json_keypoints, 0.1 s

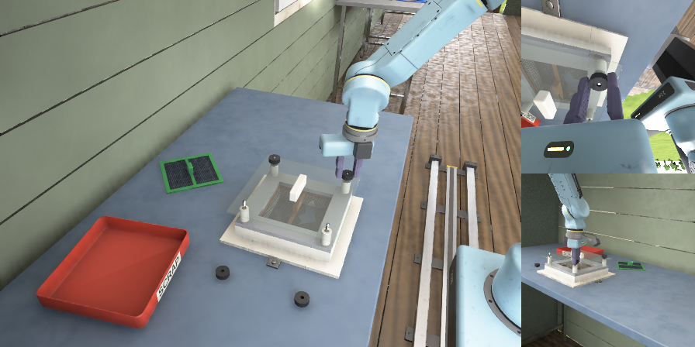R 415 -167 98, -1 -1 -100, -89 -45 1, 26. Base. Camera 337 546 585, 31 -75 -58, -92 -38 0
{"arm": {"points": [415.5, -166.1, 218.4, 435.1, -156.7, 98.2, 394.3, -177.1, 98.6]}, "base": [0.0, 0.0, 0.000]}

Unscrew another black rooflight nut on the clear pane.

{"arm": {"points": [414.7, -169.6, 218.4, 438.9, -151.8, 98.3, 389.4, -186.9, 98.5]}, "base": [0.0, -0.1, 0.000]}
